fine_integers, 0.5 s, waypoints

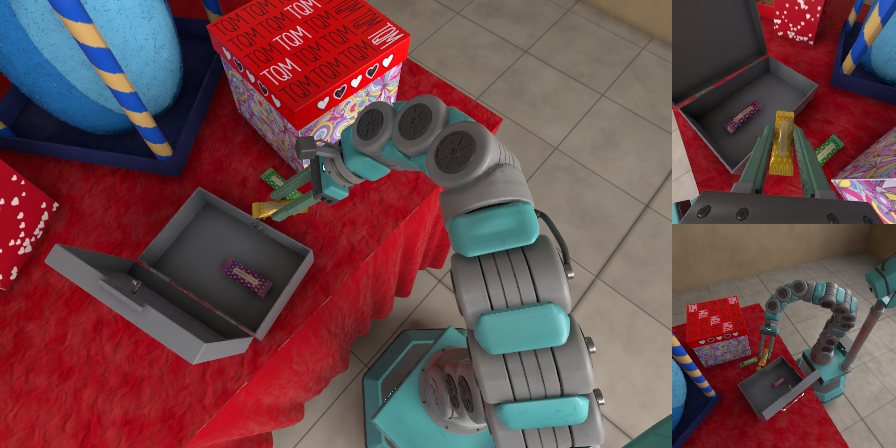R 498 61 97, 48 56 -68, 76 -65 0, 29. Camera 195 231 708, 31 -31 -90, -72 -69 -1
49772,6095,9717,-23705,-10901,-10356,2937

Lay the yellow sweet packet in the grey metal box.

56319,17680,9380,-23953,-11020,-9974,2668
